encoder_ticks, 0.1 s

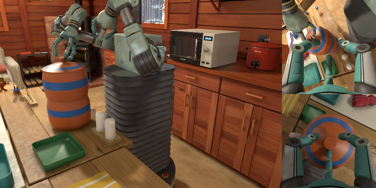R joints 106 20 -69 115 -136 118 -32, 472 3 379, 48 24 -84, 2 -96 -27, 55, tips 0 -36 146, 31 18 147, -31 18 147. L joints 92 46 -29 117 -93 119 -134, 334 145 476, 5 -71 -71, -99 3 -10, 51, tips 0 34 147, 29 -16 147, -29 -16 147. Torso joints 316. Base. Camera 794 1104 579, -55 -76 -35, -81 59 0
3252,2281,1265,3354,501,3391,1679,55,0,-36,146,31,18,147,-31,18,147,3094,2572,1722,3382,992,3399,526,51,0,34,147,29,-16,147,-29,-16,147,316,0,0,2048

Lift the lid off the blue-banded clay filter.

3237,2281,1256,3359,489,3380,1687,55,0,-35,146,31,18,147,-31,18,147,3094,2572,1722,3382,992,3399,526,51,0,34,147,29,-16,147,-29,-16,147,316,0,0,2048
